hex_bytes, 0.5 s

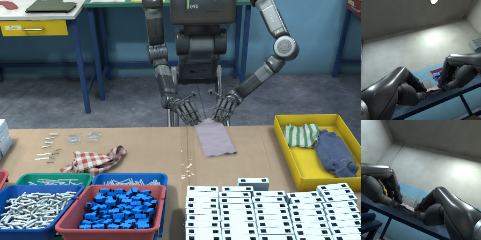R 59 800 1261, 49 39 -78, 1 -90 -44, 0, tips 14 39 125, 24 50 126, 3 51 125, -12 46 122, -28 49 109. L 128 796 1275, -45 38 -81, -2 90 43, 0, tips 14 -39 125, 21 -51 126, 4 -51 126, -12 -47 122, -28 -49 109. Base. Camera 808, -1 53 85, 100 1 0

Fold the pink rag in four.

92086F6829C67F5906FFF80080080080080080080080080080080080080080080086C77468562C7EB714FFF800800800800800800800800800800800800800800800800800800
